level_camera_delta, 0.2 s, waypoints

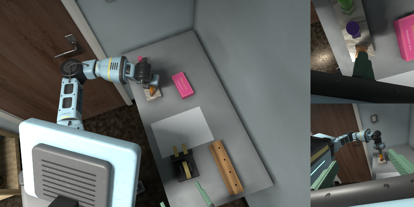R -5 730 -12, -48 7 88, 88 2 48, 110. L -144 1038 526, 2 98 20, 98 1 -18, 0. Base. Camera 1171, -10 92 37, 99 11 0

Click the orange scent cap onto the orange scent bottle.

L500503500500500500500 B500500500
